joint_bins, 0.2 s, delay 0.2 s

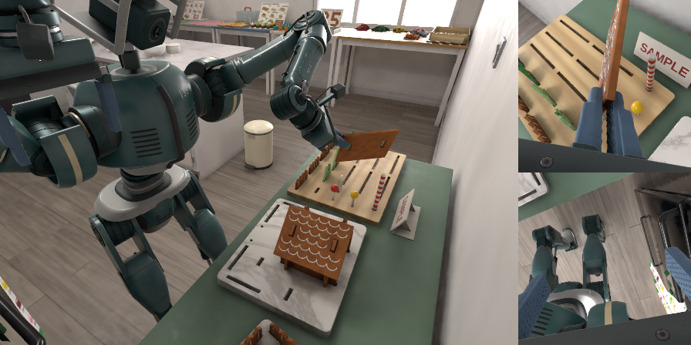R joints 157 55 -106 112 -39 112 -118, 270 -239 393, 0 0 -100, 0 -100 0, 110. L joints 128 38 -123 122 77 -108 108, 435 292 221, 34 71 -62, 66 -65 -37, 6. Torso joints 364. Base. Camera 700 -355 573, -54 64 -55, 77 64 -1

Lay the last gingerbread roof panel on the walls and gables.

128 128 128 128 128 128 128 255 127 90 132 125 133 132 113 0 128 128 128 128
